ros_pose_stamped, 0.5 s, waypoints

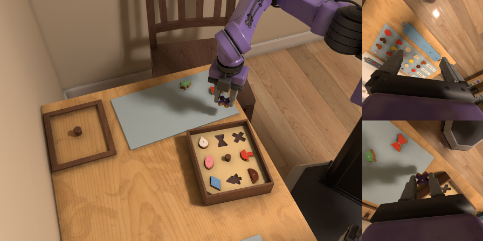R 288 -453 884, 0 0 -100, -26 96 0, 33. L 581 4 1028, 0 0 -100, 0 100 0, 94. Base. Camera 921 -141 1694, -49 -36 -80, -59 80 0
right_pose: {position: {x: 0.2882, y: -0.4532, z: 0.8835}, orientation: {x: -0.132, y: 0.991, z: 0.000, w: 0.000}}
right_gripper: {position: 0.0326}
left_pose: {position: {x: 0.5805, y: 0.0043, z: 1.0281}, orientation: {x: 0.000, y: 1.000, z: 0.000, w: 0.001}}
left_gripper: {position: 0.0940}
base: {forward: 0.0000, left: 0.0000, turn_left: 0.000}

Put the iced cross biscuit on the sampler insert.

right_pose: {position: {x: 0.3356, y: -0.3805, z: 0.8840}, orientation: {x: -0.360, y: 0.933, z: 0.001, w: 0.001}}
right_gripper: {position: 0.0278}
left_pose: {position: {x: 0.5808, y: 0.0045, z: 1.0278}, orientation: {x: 0.000, y: 1.000, z: 0.000, w: 0.000}}
base: {forward: 0.0002, left: 0.0000, turn_left: 0.000}
